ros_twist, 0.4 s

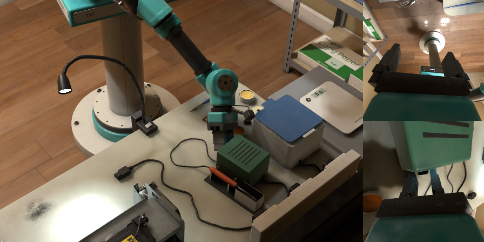R 913 -4 35, 63 -25 -74, 33 -77 55, 30. L 584 294 349, 0 0 -100, 0 -100 0, 94. Camera 1968 -631 1363, -64 30 -71, 42 91 0

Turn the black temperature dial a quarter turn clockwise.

right_twist: {linear: {x: -0.001, y: 0.001, z: 0.001}, angular: {x: -0.34, y: -0.15, z: 0.00}}
right_gripper: {position: 0.016}
left_twist: {linear: {x: 0.000, y: 0.000, z: 0.000}, angular: {x: 0.00, y: 0.00, z: 0.00}}
left_gripper: {position: 0.094}
